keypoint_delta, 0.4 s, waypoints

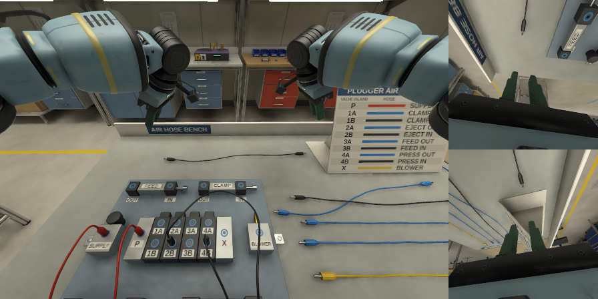R 308 231 450, 50 87 1, -3 0 100, 23. L -222 233 409, -48 87 8, -16 0 -99, 23. Base. Head -1 41. Camera 428, 0 65 76, 100 0 0

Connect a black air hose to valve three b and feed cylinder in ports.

R446686512576433503575433503 L568686513424430511423430511 B500500500
